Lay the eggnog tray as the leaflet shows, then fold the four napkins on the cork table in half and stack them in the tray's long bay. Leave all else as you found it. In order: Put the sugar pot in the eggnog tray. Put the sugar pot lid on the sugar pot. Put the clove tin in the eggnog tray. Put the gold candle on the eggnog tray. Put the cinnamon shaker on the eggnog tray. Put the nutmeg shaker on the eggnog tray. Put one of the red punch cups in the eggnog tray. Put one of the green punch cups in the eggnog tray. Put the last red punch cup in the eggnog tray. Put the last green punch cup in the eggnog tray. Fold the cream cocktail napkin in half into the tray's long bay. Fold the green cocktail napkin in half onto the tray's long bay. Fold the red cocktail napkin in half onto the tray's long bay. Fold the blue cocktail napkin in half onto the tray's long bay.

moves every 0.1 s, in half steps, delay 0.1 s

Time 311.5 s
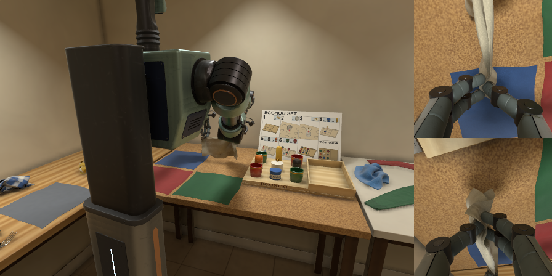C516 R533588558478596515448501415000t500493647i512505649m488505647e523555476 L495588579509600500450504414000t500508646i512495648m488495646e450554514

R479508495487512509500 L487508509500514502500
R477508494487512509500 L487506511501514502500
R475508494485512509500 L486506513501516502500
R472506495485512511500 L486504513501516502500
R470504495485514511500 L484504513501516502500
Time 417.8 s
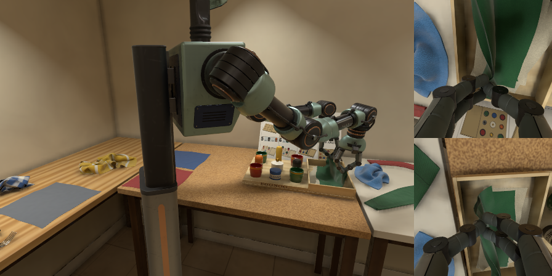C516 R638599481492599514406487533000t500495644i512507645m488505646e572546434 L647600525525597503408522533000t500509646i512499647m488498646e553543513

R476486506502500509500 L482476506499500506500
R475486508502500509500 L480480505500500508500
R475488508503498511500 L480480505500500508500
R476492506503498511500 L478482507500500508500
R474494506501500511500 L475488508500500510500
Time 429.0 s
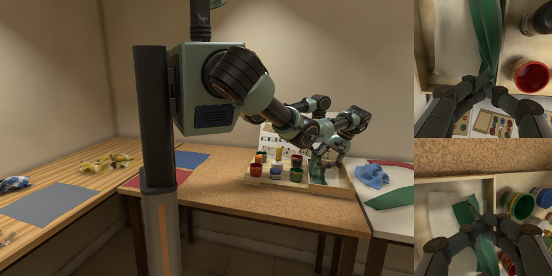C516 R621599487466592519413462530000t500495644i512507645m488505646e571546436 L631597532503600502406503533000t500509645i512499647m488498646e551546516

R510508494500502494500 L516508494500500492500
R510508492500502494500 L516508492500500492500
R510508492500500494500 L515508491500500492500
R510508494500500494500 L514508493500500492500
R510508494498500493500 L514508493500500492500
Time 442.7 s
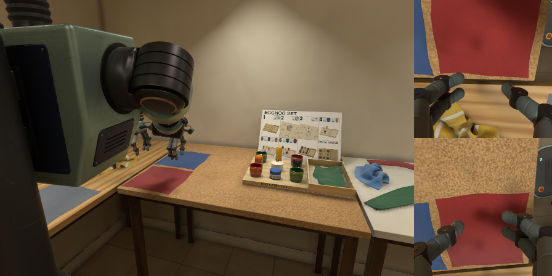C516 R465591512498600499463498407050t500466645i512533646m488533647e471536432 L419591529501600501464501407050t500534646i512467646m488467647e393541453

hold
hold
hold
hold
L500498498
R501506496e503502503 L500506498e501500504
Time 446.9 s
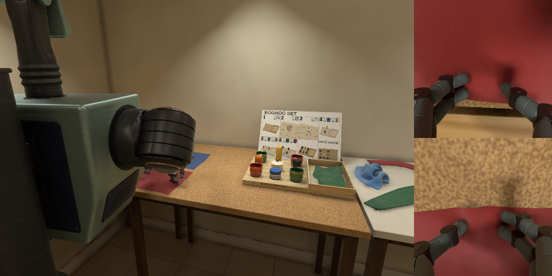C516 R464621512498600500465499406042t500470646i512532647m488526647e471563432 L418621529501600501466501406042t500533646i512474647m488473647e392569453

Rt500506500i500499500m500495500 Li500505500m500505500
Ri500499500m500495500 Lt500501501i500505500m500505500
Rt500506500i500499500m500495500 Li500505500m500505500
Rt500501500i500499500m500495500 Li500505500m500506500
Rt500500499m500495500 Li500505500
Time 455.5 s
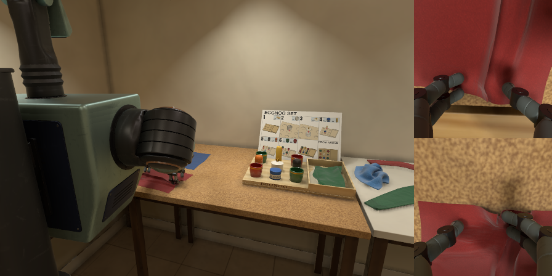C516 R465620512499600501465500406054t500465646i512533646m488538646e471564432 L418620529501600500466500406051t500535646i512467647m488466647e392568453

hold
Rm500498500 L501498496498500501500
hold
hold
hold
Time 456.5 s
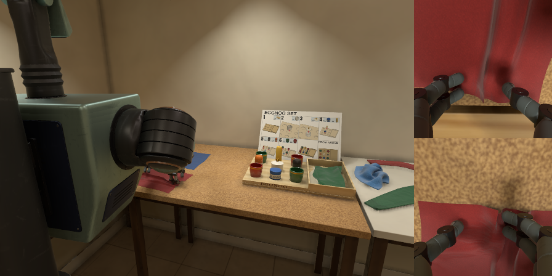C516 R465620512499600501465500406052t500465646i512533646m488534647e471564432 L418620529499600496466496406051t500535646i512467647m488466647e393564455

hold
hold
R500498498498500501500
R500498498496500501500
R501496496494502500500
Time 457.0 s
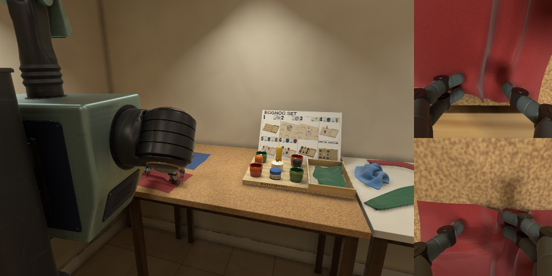C516 R465620512498600499465499406052t500465646i512533646m488534647e471563432 L418620529498600496466495406051t500535646i512467647m488466647e393563456

R501498496493502502500
R500498498493500502500
R501498496495500503500
R500496494497500503500
R500498492498500501500e505452512
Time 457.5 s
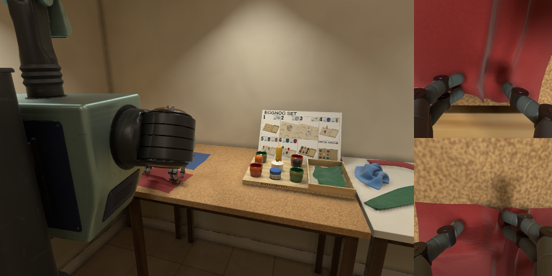C516 R465621513497600494464493407052t500465646i512533646m488534647e474552437 L418620529498600496466495406051t500535646i512467647m488466647e393563456

R502498492e504464507
R502500490
hold
R502504490e502494500
Re500510498
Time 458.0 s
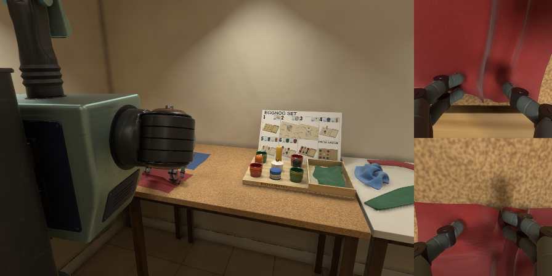C516 R465621513496600493464492407052t500465645i512533646m488534647e475546439 L418620529498600496466495406051t500535646i512467647m488466647e393563456

R501506488e498536491
hold
L500498498
hold
hold
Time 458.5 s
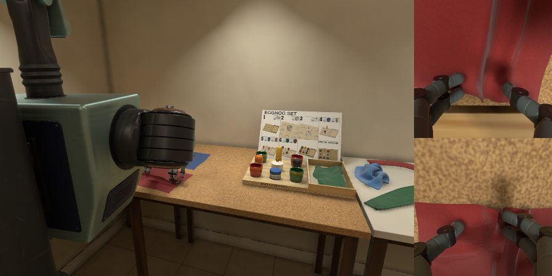C516 R465621513497600494464493407051t500465645i512533646m488534647e474549438 L418620529498600496466495406051t500535646i512467647m488466647e393563456

Rt500490500
Rt500481499
hold
Rt500481499
Rt500481498
Rt500481497
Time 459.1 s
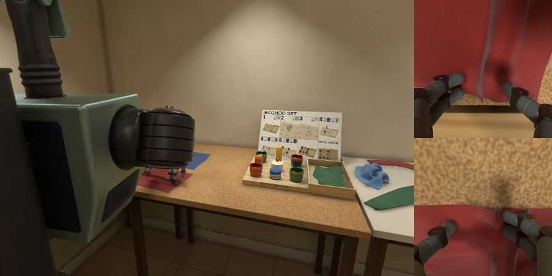C516 R464621512497600494464493407064t500453644i512533646m488534647e474550438 L418620529498600496466495406051t500535646i512467647m488466647e393563456

Rt500483497
Rt500490499
Rt500500502
Rt500508505
hold
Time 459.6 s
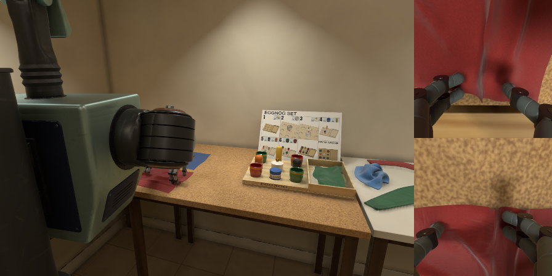C516 R464621512497600494464493407078t500439643i512533646m488534647e474550438 L418620529498600496466495406051t500535646i512467647m488466647e393563456

Rt500509504
Rt500509504
R499504487t500507504 L501498496
R499502487498500501500t500504502e500506498 L501498496502500500500
R497502487498500501500t500499500
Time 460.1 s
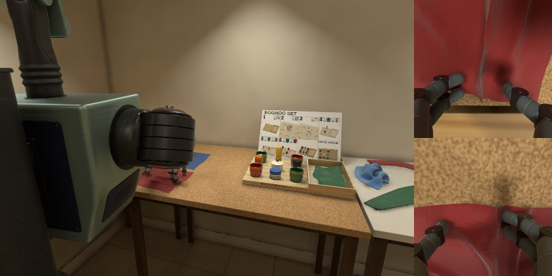C516 R465620513497600495464494407072t500444648i512533646m488534647e474548438 L418620529498600496466495406051t500535646i512467647m488466647e393563456

R498500485498498500500t500496497 L501500496
R497498487500498500500t500496495
R497496489t500496496 L501498496
Rt500500499 L501496496
R500494492500500500500t500502501
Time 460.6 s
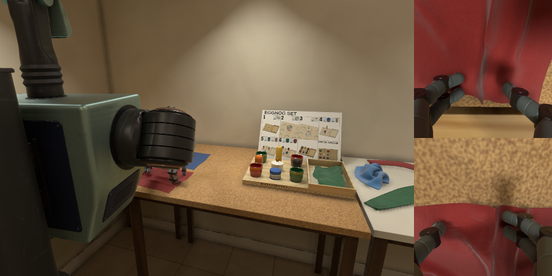C516 R464620513497600495464495407077t500440644i512533646m488534647e473556436 L418620529498600496466496406051t500535646i512467647m488466647e393564455

hold
R500498494
Rt500512500
Rt500519500 L499498496500500502500
Rt500518500
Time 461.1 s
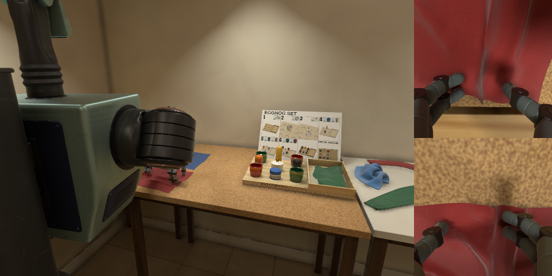C516 R464620512497600495464495407069t500447645i512533646m488534647e473556435 L418620529498600496466496406051t500535646i512467647m488466647e393564455

Rt500513500 L501498496
R501498496502500499500t500501500i500498500m500497500 L501498494502500500500
Rt500505499i500494499m500493499
R500500494t500502500i500499500m500499500
R500498494502500500500t500508499i500497500m500497499 L501498496
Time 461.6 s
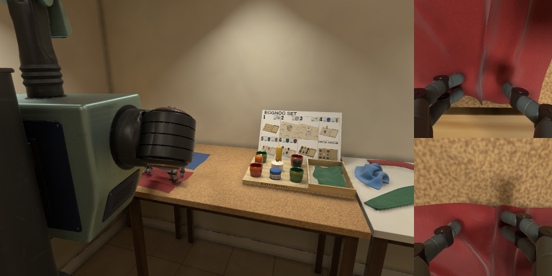C516 R464620512498600496464496407051t500462645i512530646m488531646e472557435 L419620529497600497466496406051t500535646i512467647m488466647e394564455

Rt500502501i500504501m500504501
Rm500503500
R501498496
R501498496502500499500t500499500 L501498496
L501498496501500502500
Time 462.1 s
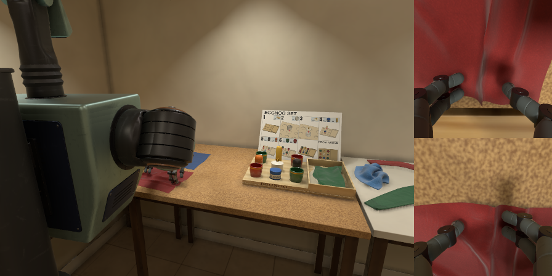C516 R464620512498600497464496407051t500465646i512533647m488533646e472559434 L419621529497600497466496406051t500535646i512467647m488466647e394564455

hold
R499498496 L499498496
hold
hold
hold
hold
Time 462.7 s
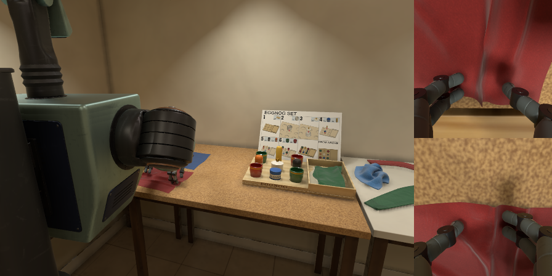C516 R464621512498600498464497407051t500465646i512534647m488534646e472560434 L419621528496600497466496406051t500535646i512467647m488466647e394564455

R503496497502500500500
R503498497
R503500497501500502500
hold
R501498496501500502500 L501498496
R501498496501500502500
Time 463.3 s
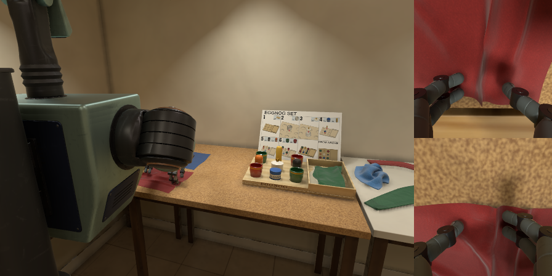C516 R464621513497600499464498407051t500465646i512534647m488534646e472561433 L419621528496600497466496406051t500535646i512467647m488466647e394564455

L499498496
R501498496 L499500496
hold
R501500496
L499502496i500499500
R501500496
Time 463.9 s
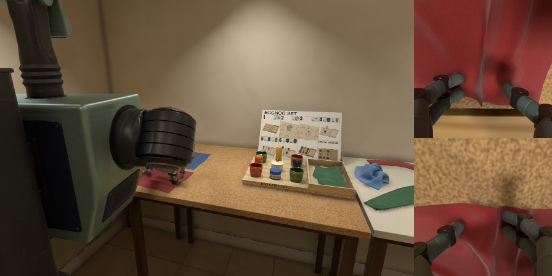C516 R464621513496600499464498407051t500465646i512534647m488534646e472562433 L419621528496600498466496406051t500535646i512467646m488466647e394564454

hold
hold
R501500496502500500500
hold
Li500499501
Lm500499500
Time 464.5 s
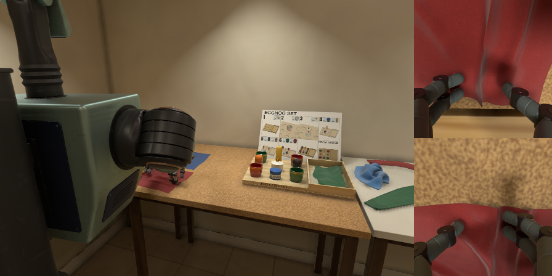C516 R464621513496600500464499407051t500465646i512534647m488534646e472562433 L419621528496600498466497406051t500535646i512466646m488466647e394564454

R501502496502500499500
hold
hold
R500502498
Li500498501
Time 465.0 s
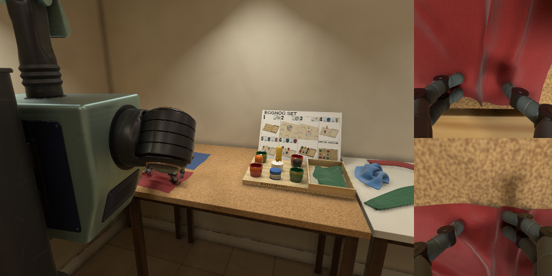C516 R464621513496600501464499407051t500465646i512534646m488534646e472563432 L419621528496600498466497406051t500535646i512466647m488466647e394564454

hold
Rt500504500i500496500m500496500 Lt500496500i500504500m500504500
Rt500505500i500495500m500495500 Lt500495500i500505500m500505500
Rt500505500 Lt500495500
Rt500505500m500495500 Lt500495500i500505500m500505500
Rt500505500i500495500m500495500 L499502496t500495500i500505500m500505500
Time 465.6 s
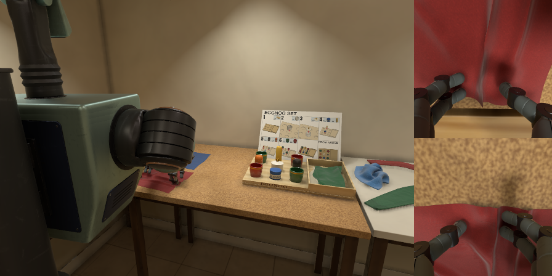C516 R464621513496600501464499407045t500470646i512533646m488529646e472563432 L419621529496600498466497406044t500530646i512468647m488470647e394564454

Rt500505500 Lt500495500m500505500
Rt500505500i500500501m500495500 Lt500495500i500506500m500505500
Rt500505500m500495500 Lt500495500m500505500
Rt500505500 Lt500495500m500505500
Rt500505500m500495500 Lt500495500i500501500m500505500
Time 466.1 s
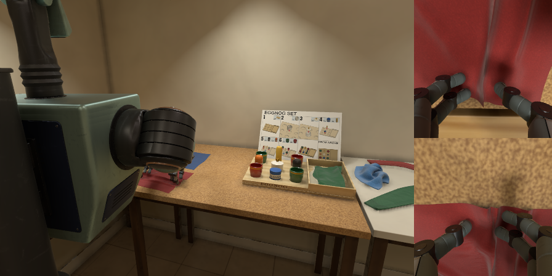C516 R464621513496600501464499407034t500477646i512533647m488523646e472563432 L419621529496600498466497406033t500523646i512469647m488477647e394564455

Rt500505500i500499500m500495500 Lt500495500m500505500
Rt500505500 Lt500495500m500505500
Rt500505500m500495500 Lt500495500m500505500
Rt500505500m500495500 Lt500495500m500505500
Rt500505500m500495500 Lt500495500m500505500
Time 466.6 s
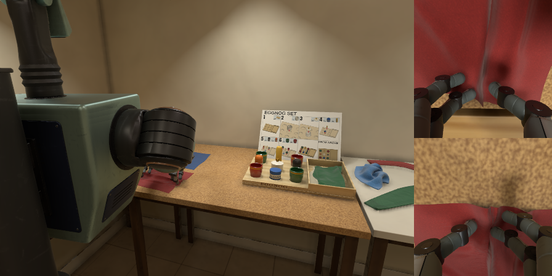C516 R464621513496600501464499407024t500484646i512533647m488517647e472563432 L419621529496600498466497406022t500516646i512468647m488484647e394564455

Rt500505500m500495500 Lt500495500m500505500
Rt500505500m500494500 Lt500495500m500505500
Rt500505500 Lt500495500m500505500
Rt500506500m500493499 Lt500495500m500505500
Rt500506500m500498499 Lt500495500i500501500m500505500
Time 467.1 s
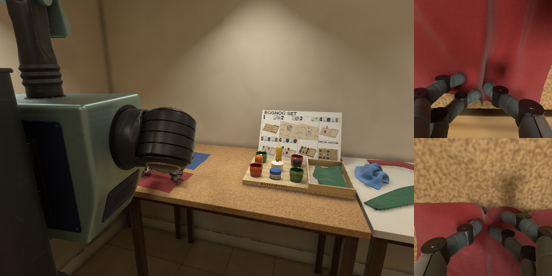C516 R464621512496600501464499407015t500491646i512532647m488514648e472563432 L419621529496600498466497406012t500508646i512468647m488491647e394564455

Rt500506500 Lt500495500m500505500
Rt500502500i500499500m500497499 Lt500495500m500506500
Rt500504497i500495499m500493498 Lm500507499
Rt500507496i500491499m500489497 Lt500495498i500503500m500505498
Rt500509495i500490498m500488496 Lt500491495i500507499m500508496
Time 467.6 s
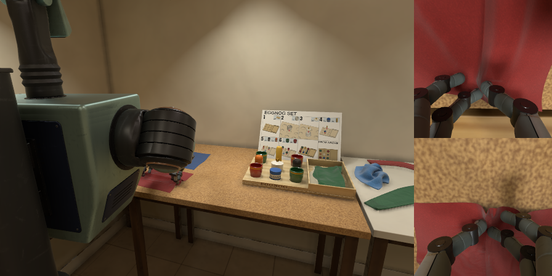C516 R464621512496600501464499407007t500498645i512530646m488512647e472563432 L419621529496600498466497406007t500505647i512468647m488493648e394564455

Lt500487493i500510498m500512495
Rt500506497i500495499 Lt500487493i500511498m500512495
Rm500490497 L499502496
Rt500505498 Lt500488494m500513495
Lt500488494
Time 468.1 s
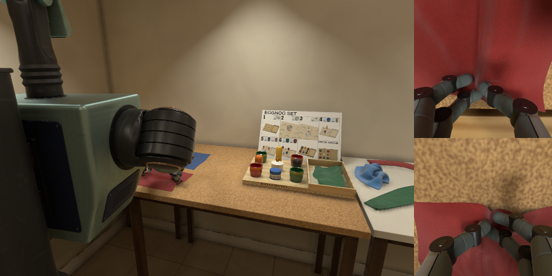C516 R464621513496600501464500407000t500502643i512521645m488510647e472563432 L419621529496600498466497406000t500503646i512479645m488493648e394564455

Rt500506497i500499500m500489496
Lt500488494
Ri500499500 L499504496
Rt500506497
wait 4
Rt500505498i500499500m500489496
hold
hold
Rm500488496
R501504496i500499500
hold
Rt500505498
Ri500499500
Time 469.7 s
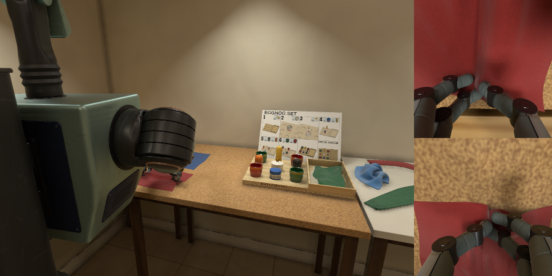C516 R464621513496600501464500407000t500504643i512519645m488510648e472563432 L419621529496600498466497406000t500503645i512479645m488493648e394564455

Rt500506497m500488495
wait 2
R500502498i500499500m500487495 L499502496
L499500496
R500498498 L499498496
R501496496 L499496496
R501496496i500499500
R501494496t500504498 L499492496i500501500
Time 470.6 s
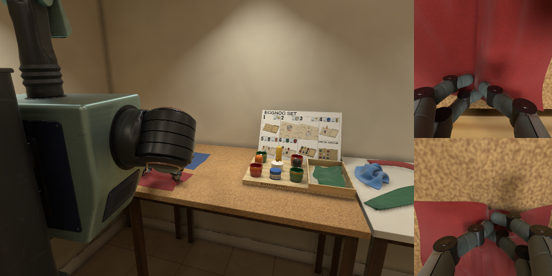C516 R464621513496600501464499407000t500505642i512518645m488507647e472563432 L419621528496600497466496406000t500502645i512479645m488493648e394564455

R501490496i500499500 L499488496
R501488496 L499484498500500498500
R499486496 L499484498m500514494
R499486496 L499482498
R500486498 L499482498
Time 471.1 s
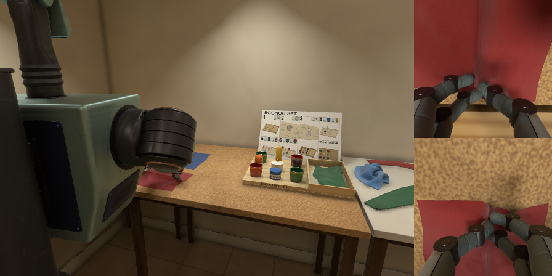C516 R464618513496600501464500407000t500506642i512517645m488505646e471564432 L419618528497600497466496406000t500502645i512480645m488492648e394564455

R500486498 L499484496500500498500
R501486496 L499484496
R501486496 L499484498502500499500
R501486496 L499482498
R501486496 L499484496
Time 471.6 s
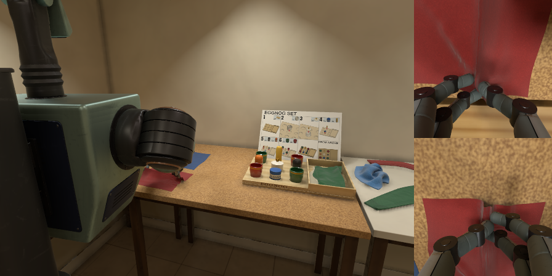C516 R465615513496600501464500407000t500506642i512517645m488504646e471563432 L419614529498600498466498406000t500502645i512480645m488492648e394565454

R499486496 L500484498500500498500
R501486496 L500482498
R501486496 L499482498
R501488496 L499484498
L499490498
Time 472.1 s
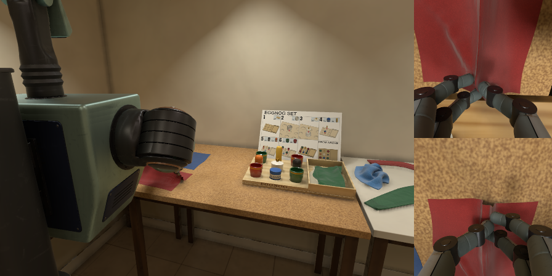C516 R464612513496600501464500407000t500506642i512517645m488504646e471563432 L419610529499600499466498406000t500502645i512480645m488492648e394564455

R501496496
hold
hold
hold
Rt500496500i500502500m500498498
R499498498t500482503i500510501m500513500
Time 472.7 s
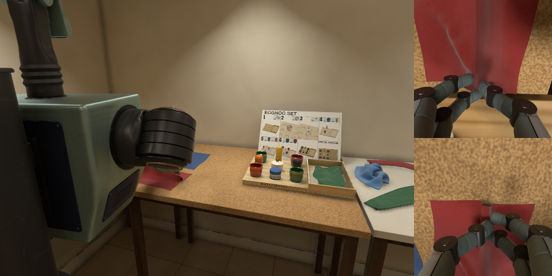C516 R465611513496600501464500407000t500506642i512517645m488504646e471562433 L418609529499600499466498406000t500502645i512480645m488492648e394564455

Rt500465504i500516502m500528501
Rt500462504i500515501m500526501
Ri500510501m500522501
Rt500486500m500511500
hold
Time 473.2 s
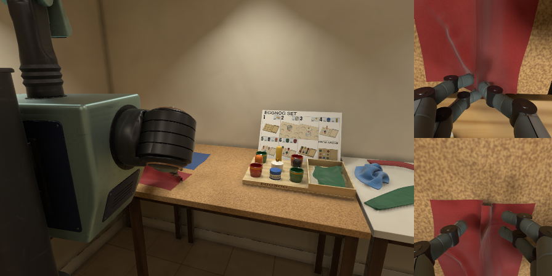C516 R464611513496600501464500407047t500468646i512533647m488531647e471562433 L418609529499600499466498406000t500502645i512480645m488492648e394564455

hold
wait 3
R499496496
hold
R499496496498500501500
hold
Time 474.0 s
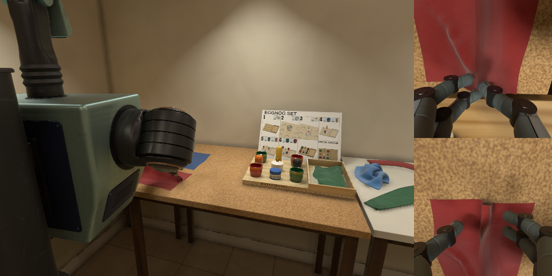C516 R464611513496600501464500407053t500465646i512534647m488534647e471562433 L418609529499600499466498406000t500502645i512480645m488492648e394564455

R501496496500500500500
hold
hold
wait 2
R501500496
R501504496
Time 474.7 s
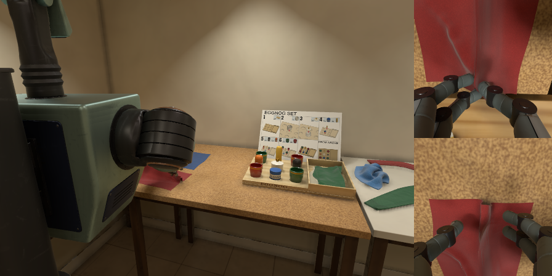C516 R464611513496600500464499407053t500465646i512534647m488534647e471562433 L418609529499600499466498406000t500502645i512480645m488492648e394564455

R499510496
R499514498
R499516498
R500516498
R500518498
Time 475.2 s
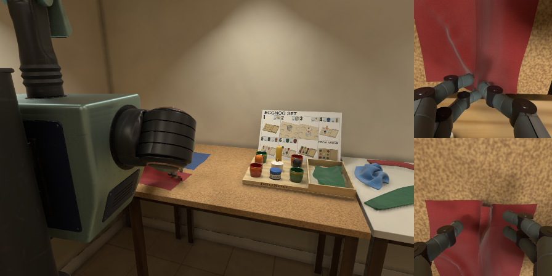C516 R464614513496600500464499407053t500464646i512534647m488534647e471562433 L418609529499600499466498406000t500502645i512480645m488492648e394564455

R500516498
R501514496
R501512496
R499508496
R499504498
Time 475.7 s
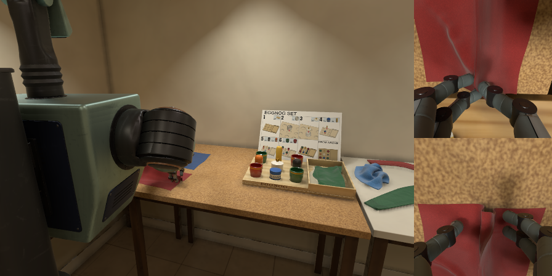C516 R464619513496600500464499407053t500464646i512534647m488534647e472562433 L418609529499600499466498406000t500502645i512480645m488492648e394564455

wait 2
R501498496
hold
Rt500503500i500497500m500497500
Rt500505500i500495500m500495500
Rt500505500i500495500m500495500
R500498494t500506500i500495500m500494500
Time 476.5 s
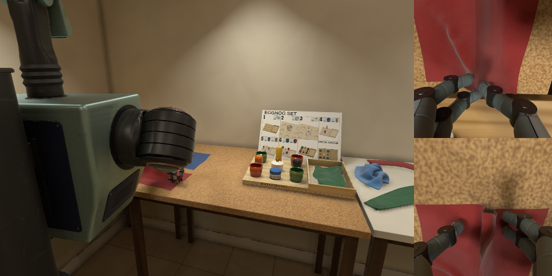C516 R464620513496600500464499407049t500466646i512533647m488533647e472561433 L418609529499600499466498406000t500502645i512480645m488492648e394564455

Rt500506500i500494500m500494500
Rt500506500i500494500m500494500
R500498498t500506500i500494500m500494500
Rt500506500i500494500m500494500
Rt500506500i500494500m500494500
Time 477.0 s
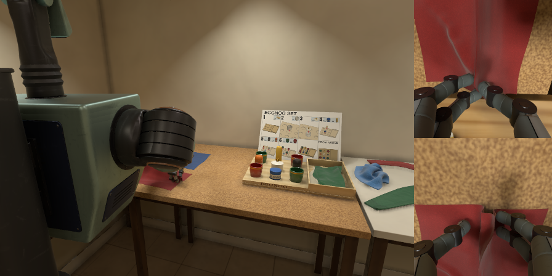C516 R463620513496600500464499407032t500475646i512525647m488524647e472562433 L418609529499600499466498406000t500502645i512480645m488492648e394564455

Rt500506500i500494500m500494500
Rt500506500i500494500m500494500
Rt500506500i500494500m500494500
Rt500506500i500494500m500494500
Rt500506500i500494500m500494500
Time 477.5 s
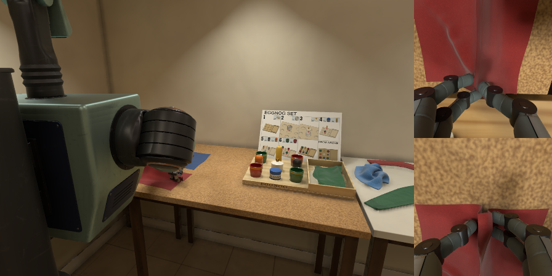C516 R464620513496600500464499407015t500484646i512516647m488516647e472561433 L418609529499600499466498406000t500502645i512480645m488492648e394564455

Rt500506500i500494500m500494500
Rt500506500i500494500m500494500
Rt500506500i500494500m500494500
Rt500506500i500494500m500494500
Rt500506499i500494499m500493499
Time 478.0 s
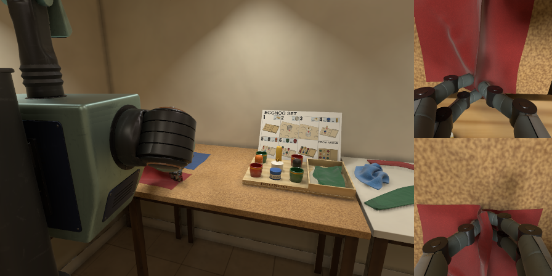C516 R464620513496600500464499407000t500492646i512508647m488508647e472561433 L418609529499600499466498406000t500502645i512480645m488492648e394564455

Rt500506499i500493499m500492499
Rt500506498i500495498m500494498
Rt500510495i500492496m500492496
Rt500514493i500489495m500489494
Rm500489495
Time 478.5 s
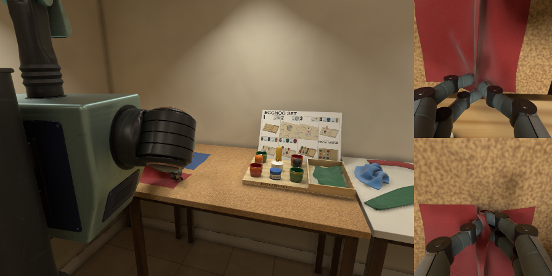C516 R464620513496600500464499407000t500493647i512507648m488506648e472561433 L418609529499600499466498406000t500502645i512480645m488492648e394564455

Rt500513494
R501500494
hold
hold
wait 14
L500500498502500499500
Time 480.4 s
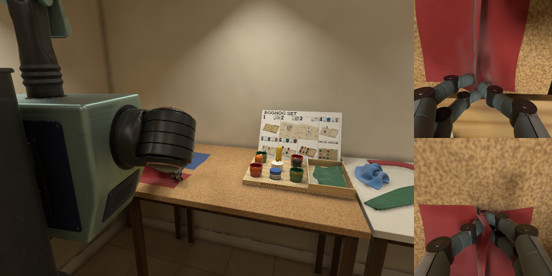C516 R464621513496600500464499407000t500494647i512506648m488506648e472562433 L418609529499600499466498406000t500502645i512480645m488492648e394564455

L500504500
L501508502
L501510502
L503510503502500499500
L503510505
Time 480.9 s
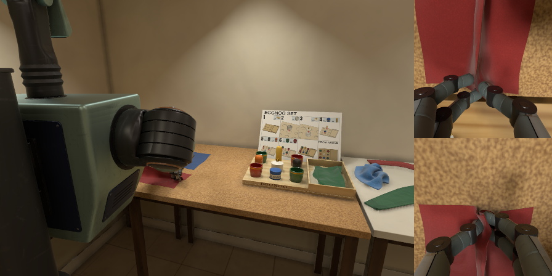C516 R464621513496600500464499407000t500494647i512506648m488506648e472562433 L419612530500600500466499406000t500502645i512480645m488492648e394564455

L501512502502500499500
L501512504
L501510502502500500500
L504506501
L502502499502500499500
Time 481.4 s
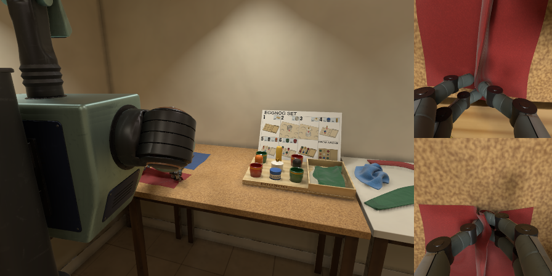C516 R464621513496600500464499407000t500494647i512506648m488506648e472562433 L419615532500600501466501406000t500502645i512480645m488492648e393563455

hold
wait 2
Lt500491495i500499500m500512495
Lt500505499i500494501m500498498
Lt500525501i500488501m500480499
Lt500530501i500485502m500474499
